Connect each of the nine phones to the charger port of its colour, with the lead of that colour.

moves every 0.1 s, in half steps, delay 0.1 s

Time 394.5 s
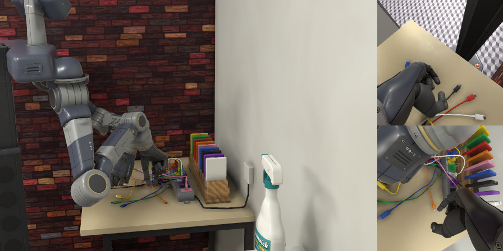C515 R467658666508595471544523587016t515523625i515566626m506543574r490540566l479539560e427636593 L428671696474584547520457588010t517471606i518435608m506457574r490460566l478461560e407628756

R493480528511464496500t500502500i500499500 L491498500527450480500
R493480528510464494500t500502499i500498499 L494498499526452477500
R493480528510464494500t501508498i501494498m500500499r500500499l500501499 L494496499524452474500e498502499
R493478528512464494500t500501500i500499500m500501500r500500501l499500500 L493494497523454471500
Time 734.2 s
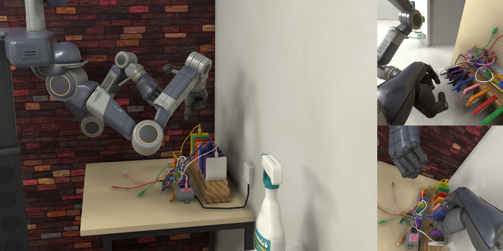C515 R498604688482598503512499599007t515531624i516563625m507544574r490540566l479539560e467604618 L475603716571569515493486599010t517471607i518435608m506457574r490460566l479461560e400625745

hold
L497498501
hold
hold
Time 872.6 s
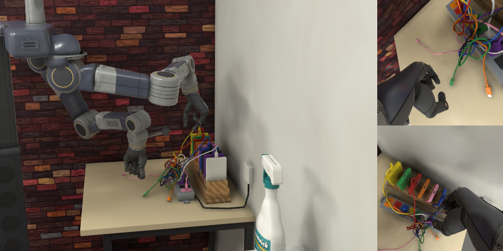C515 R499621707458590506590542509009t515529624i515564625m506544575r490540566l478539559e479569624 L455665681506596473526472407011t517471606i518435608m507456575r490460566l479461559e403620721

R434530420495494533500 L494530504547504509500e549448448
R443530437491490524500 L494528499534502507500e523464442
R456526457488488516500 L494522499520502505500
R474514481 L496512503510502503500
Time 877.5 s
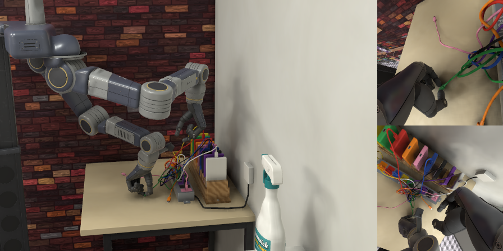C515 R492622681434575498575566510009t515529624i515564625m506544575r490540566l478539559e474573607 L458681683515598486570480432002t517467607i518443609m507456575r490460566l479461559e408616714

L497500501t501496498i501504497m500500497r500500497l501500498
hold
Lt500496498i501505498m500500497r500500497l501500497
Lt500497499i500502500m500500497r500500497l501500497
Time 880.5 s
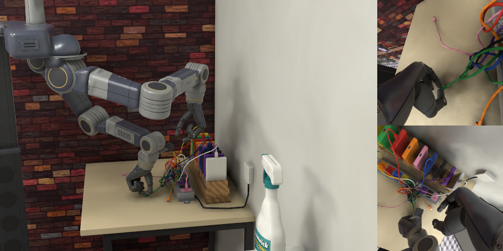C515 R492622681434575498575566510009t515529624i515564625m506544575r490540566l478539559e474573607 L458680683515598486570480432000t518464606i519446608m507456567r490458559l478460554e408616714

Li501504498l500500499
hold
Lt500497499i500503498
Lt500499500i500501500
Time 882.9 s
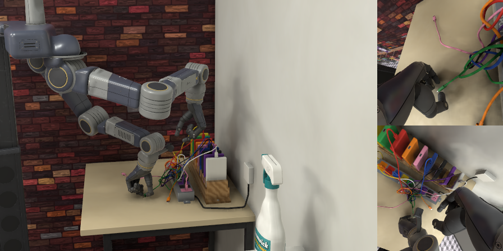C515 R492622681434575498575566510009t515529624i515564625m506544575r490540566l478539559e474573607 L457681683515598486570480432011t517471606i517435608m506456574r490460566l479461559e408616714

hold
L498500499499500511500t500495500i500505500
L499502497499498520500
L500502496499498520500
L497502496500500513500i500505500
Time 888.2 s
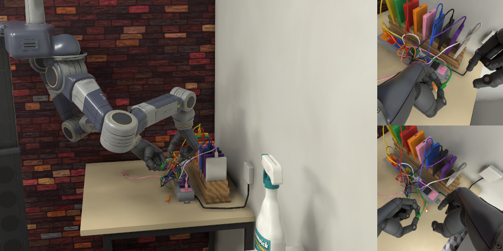C515 R487636663446584510579546541017t515525624i515569625m506544575r490540566l478539559e451589581 L475651670538566435437466430000t517464606i519447608m506455562r490457556l478458551e385629738

L505490498490516489500
hold
L499500502498500499500
hold
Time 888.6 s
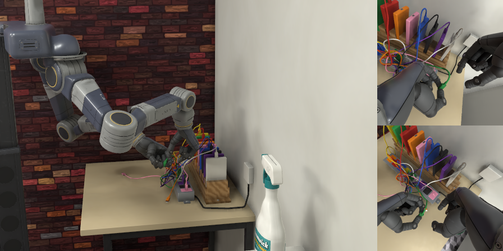C515 R487635663446584510579546541017t515525624i515569625m506544575r490540566l478539559e451589581 L477648669534557425425468442000t517464606i519447608m506455562r490457556l478458551e380630739

hold
hold
hold
R496500503
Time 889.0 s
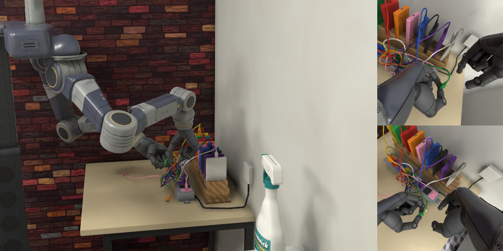C515 R487635663446584510579546541017t515525624i515569625m506544575r490540566l478539559e451589581 L477648669534556425425468442000t517464606i519447608m506455562r490457556l478458551e380630739

Lt502495499i501506496
R496498503
hold
hold
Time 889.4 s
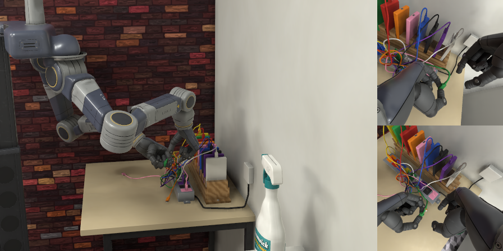C515 R487636663446584510579546541017t515525624i515569625m506544575r490540566l478539559e451589581 L477648669534556425425468442000t518464606i520447608m506455562r490457556l478458551e380630739

hold
R486514511504486497500t500502500i500498500
R474528521505476494500t501506499i501494499m500500498r500500499l501500499
R468526529504482495500t500501500i500498500m500500499r500500501l501500500
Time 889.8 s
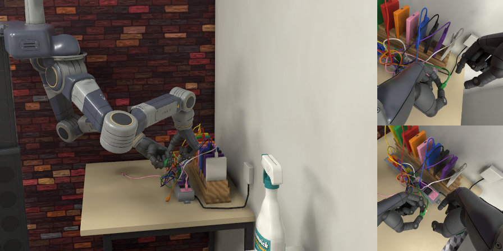C515 R486637664446584509577545544017t515525624i515569625m506544575r490540566l478539559e451590581 L477648669534556425425468442000t518464607i520447608m506455562r490457556l478458551e380630739

R470518530t500505499i500495499m500500499r500500499l500500499
R475510524t500499500i499500500m500500501r500500501l500500501
R484504515t500504499i500495499m500500499r500500499l500500499
R492500507500500500500t500498500i500501500m500500501r500500501l500500501
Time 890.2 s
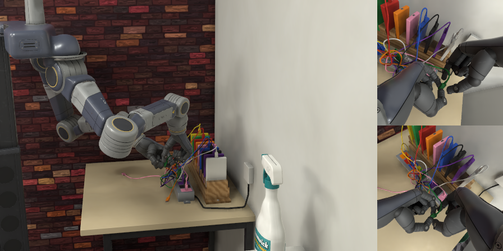C515 R481641669447585506574543551010t515529623i516565625m506544573r490540566l479539559e450594584 L477648669534556425425468442000t518464607i520447608m506455562r490457556l478458551e380630739

Rt500503500i500496499m500500499r500500499l500500499
Rt500498501i500503501m500500501r500500501l500500501
Rt500498501
R496498503501500498500t500501501i500500501
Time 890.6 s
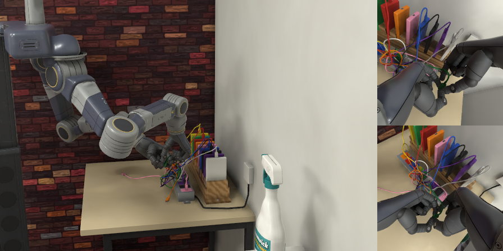C515 R480641670447585506574543551009t515529624i515564625m507543573r490540566l479539559e450594584 L477648669534556425425468442000t518464607i520447608m506455562r490457556l478458551e380630739

R495496502501498489500t500503500i500498500r500500499
R490496502501496479500t500503500i500498500r500500499e485498486
R488496503504496473500t500504499i500496499l500500499e477500483
R488494503503496475500t500499500i499500500l501500500 Lt500493496i501506497
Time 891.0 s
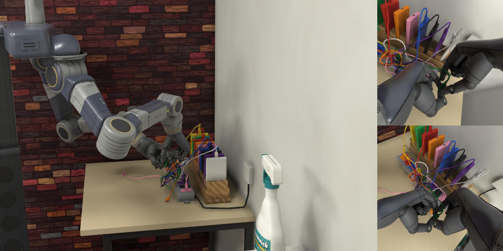C515 R480641670457590506578534553007t515531624i515564625m507543574r490540566l479539560e449594582 L477648669534556425425468442000t518464607i520447608m506455562r490457556l478458551e380630739

R492496503502498486500t500503499i500496499l500500499
Rt501507498i501493498m500500497r500501498l500500498
Rt501510497i502490497r500500497l501500497
Rm500500497r500500497
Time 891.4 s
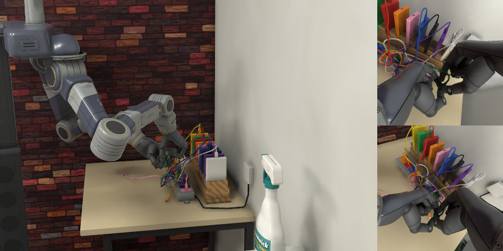C515 R479641670465593507580526555003t515534623i516560624m507544573r490540565l478539559e445595580 L477648669534556425425468442000t517463606i520447608m506455562r490457556l478458551e380630739

Rt499494502i499507502m500500502r500500502l500500502
Rt499492502m500500503
Rt500499501i499502501l500500502 L496498500
Rt501507498i501493498m500500498r500500498l500500498
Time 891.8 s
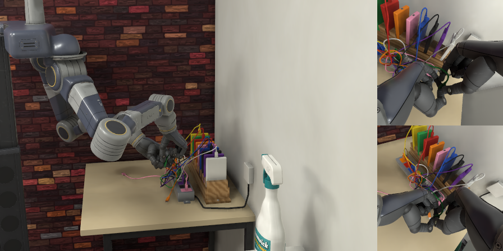C515 R479641670465593507580526554005t515532624i516562625m507544573r490541565l479539559e445595580 L477648669534556425425468442000t518463606i520446608m506455562r490457556l478458551e380630739

Rt500500501i500501500m500500499r500499500l501500500
Rt500501501i500498501m500500501r500500501l500500501
Rt500497501i500500502
Rt500498500
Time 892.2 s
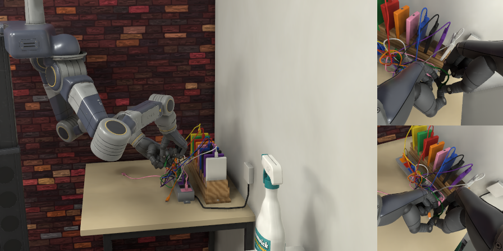C515 R479641670465593507580526554002t515535624i516559625m507543573r490540566l479539559e445595580 L477648669534556425425468442000t518463606i520446608m506455562r490457556l478458551e380630739

Ri501494500
Ri501493499
Ri501493499
Ri501494499
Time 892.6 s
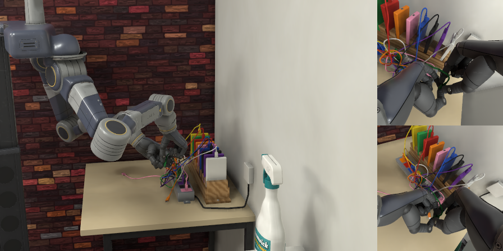C515 R479641670465593507580526554001t515533624i517554626m507544574r490541566l479539560e445595580 L477648669534556425425468442000t517463606i520447608m506455562r490457556l478458551e380630739

Ri500497499
Rt500505499i501495498m500500499r500500499l500500499
Rt500510498i501490497m500500497r500500497l501500497
Rt501515496i502488495
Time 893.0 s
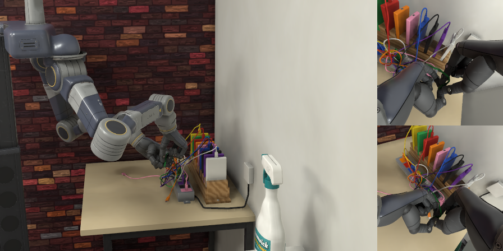C515 R479641670465593507580526554000t515532624i517550625m507544574r490541566l478539559e445595580 L477648669534556425425468442000t517464606i520447608m506455562r490457556l478458551e380630739

Rt501515496i502488495m500500497r500500497
Rm500500497r500500497l501500497
Rm500500497
Rm500500497r500500497
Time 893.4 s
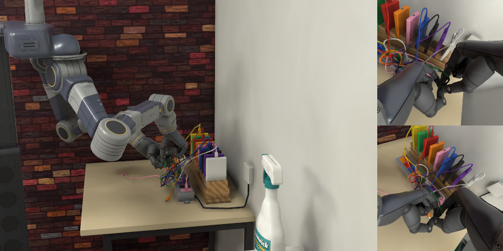C515 R479641670464593507580526554000t516535624i517551625m507544570r490540562l479539556e445595580 L477648669534556425425468442000t517464606i520447608m506455562r490457556l478458551e380630739

Rm500500497r500500497l500500498
hold
Rm500500497r500501497l500501498
R498500499
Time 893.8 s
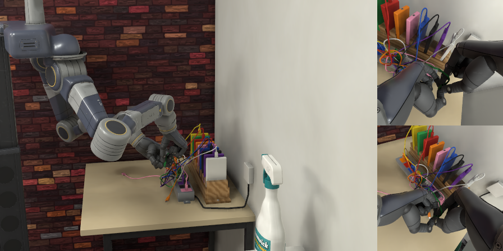C515 R479641670465593507580526554000t516535624i517551625m507544566r491540559l479539553e445595580 L477648669534556425425468442000t517464606i520447608m506455562r490457556l478458551e380630739

R501500498
R503502499m500501498r499501499l500501499
R504502500
hold
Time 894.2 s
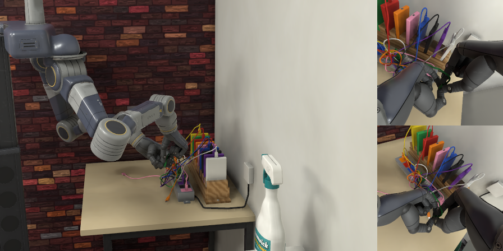C515 R480641670464593507580526555000t516534624i517551625m507544564r490541557l479540552e445595580 L477648669534556425425468442000t517463606i520447608m506455562r490457556l478458551e380630739

R500500500499500497500r500501499l500501499
hold
hold
Lt501494497
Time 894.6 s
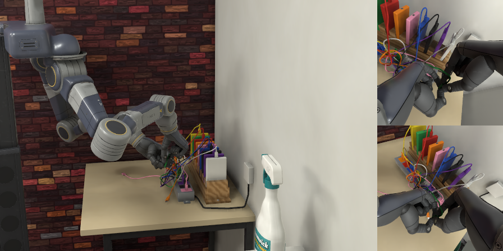C515 R480641670465593507580526554000t516534624i517551625m507545563r490542556l478542551e445595580 L478648669534556425425468442000t517463606i520446608m506455562r490457556l478458551e380630739

Lt501498498i500502497m500501504r500502502l501501502
Lt500504500i498494499m500500507r500502506l501502505
Lt500507500i498490499m500501510r500503508l501503506
Lt500508501i498490500m500501508r500501508l500502507
Lt500507501
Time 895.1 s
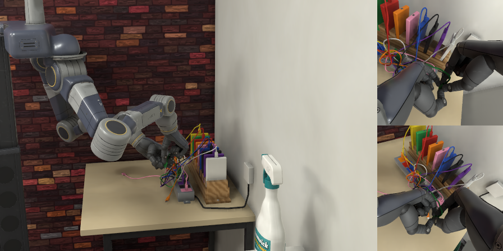C515 R480641670465594507580526554000t515535624i517551625m507545563r490542556l478542551e445595580 L477648669534556425425468442003t517466606i519441607m506456569r490459561l479460555e380630739

Lt500503500m500500502r500500502l500500502
Lt500500499r500500501l500500501
L496500503t500499500
Lt500499500i500501500
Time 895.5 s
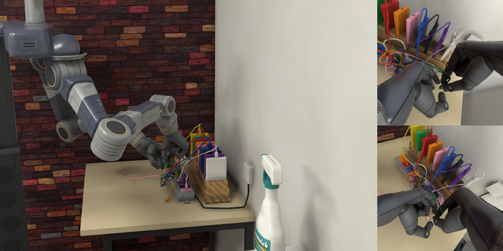C515 R480641670465594507580526554000t514535624i517551625m507545563r490542556l478542551e445595580 L477648669534556425425468442011t517472606i518435608m506457574r490460566l478461559e380630739

L495496506
R497496501 L489492513
R499492502 L486490520
R502486501 L485488526
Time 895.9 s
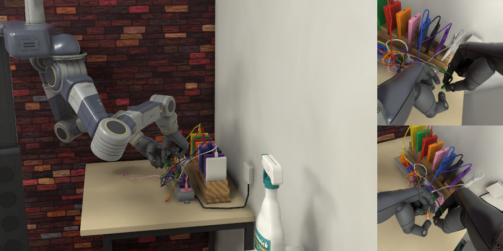C515 R480641670465594507580526554000t514535624i517551625m507545563r490542556l478542551e445595580 L476647671534556425425468442010t517471606i518436608m506457574r490460566l478461560e378630739

R502484501 L484486530499498502500
R499488502 L487482532493494510500
R497490505500496500500 L491482538486488520500
R502480519500486500500 L495480553479478530500
